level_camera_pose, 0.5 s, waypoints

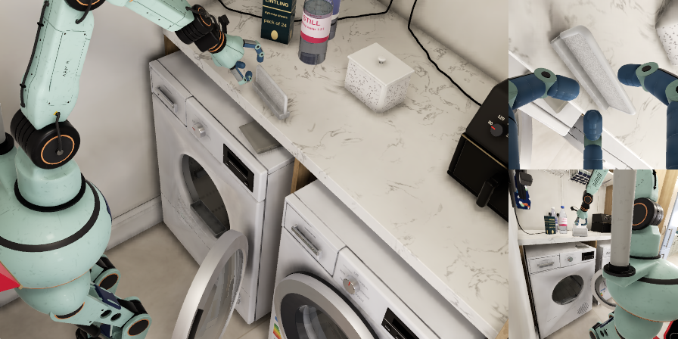R 39 1124 1400, 58 75 32, 75 -32 -58, 36, tips 0 -22 132, 29 17 146, -20 11 133. Camera 2201, 3 74 68, 100 -4 0
R510781600558575532575468442036t500500500i500500500m500500500

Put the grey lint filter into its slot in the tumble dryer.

R514781597557575532575468442036t500500501
